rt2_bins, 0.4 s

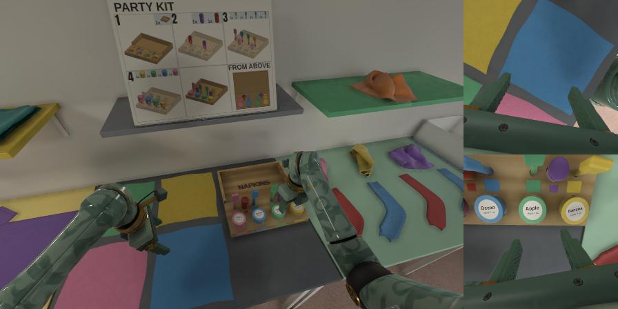R 434 -295 132, 2 -1 -100, 25 -97 2, 57. L 397 134 171, 7 -27 -96, -96 -28 0, 86. Base. Head -12 42. Camera 116 -17 709, 73 -16 -67, -21 -98 0

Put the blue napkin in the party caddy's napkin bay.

0 109 175 141 128 128 181 129 122 135 128 141 131 114 84 128 128 128 128 128
